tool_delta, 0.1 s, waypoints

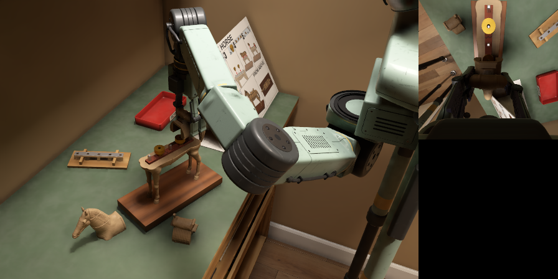R -36 580 841, 1 100 0, -69 0 72, 53. Base. Camera 792, 1 60 80, 100 -2 0

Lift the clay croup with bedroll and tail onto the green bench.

R500501498500498501490 B500500500
